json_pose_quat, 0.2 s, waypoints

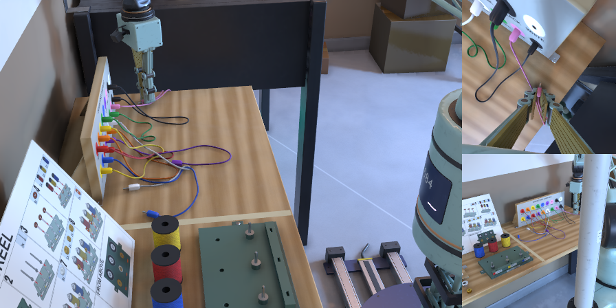R 786 -552 27, 0 0 -100, 48 -88 0, 11. Base. Camera 649 901 766, -6 -83 -56, -100 9 -2
{"arm": {"position": [0.786, -0.552, 0.027], "rotation": [0.001, -0.969, -0.247, 0.001], "gripper": 0.011}, "base": [0.000, 0.000, 0.000]}

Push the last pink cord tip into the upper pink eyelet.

{"arm": {"position": [0.786, -0.552, 0.029], "rotation": [0.000, -0.969, -0.247, 0.000], "gripper": 0.000}}
